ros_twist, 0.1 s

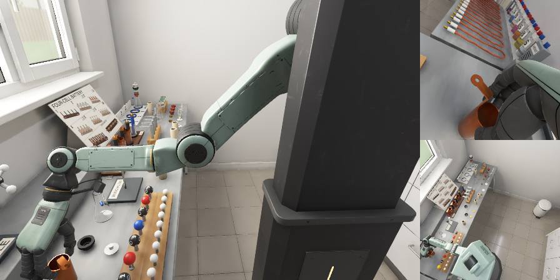R -62 637 88, 0 0 -100, -95 30 0, 42, tips 20 24 148, 31 85 150, 8 86 149, -13 49 78. Base. Camera -461 267 627, 90 -5 -44, -5 -100 1

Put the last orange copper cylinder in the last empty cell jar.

twist: {linear: {x: 0.000, y: 0.000, z: 0.000}, angular: {x: 0.00, y: 0.00, z: 0.00}}
gripper: {position: 0.026}
thumb: {thumb_x: 0.001, thumb_y: 0.011, thumb_z: -0.003}
index: {index_x: 0.003, index_y: -0.013, index_z: 0.001}
middle: {middle_x: 0.000, middle_y: 0.000, middle_z: 0.000}
ring: {ring_x: 0.000, ring_y: 0.000, ring_z: -0.013}
cmd_vel: {linear: {x: 0.000, y: 0.000}, angular: {z: 0.00}}
